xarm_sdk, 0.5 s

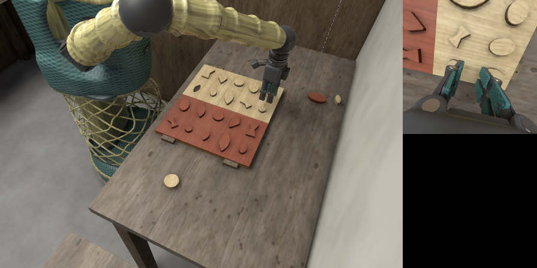R 742 -95 69, -1 -2 -100, 19 98 -2, 36. Base. Camera 754 -955 852, -19 59 -78, 95 31 0
arm.set_servo_cartesian([741.9, -95.2, 69.2, -178.7, -0.3, 169.3])
arm.set_gripper_position(273)
base.move(0.0, 0.0, 0.0)

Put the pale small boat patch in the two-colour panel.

arm.set_servo_cartesian([798.3, -70.9, 72.4, -177.5, -0.5, 190.4])
base.move(0.1, 0.0, 0.0)
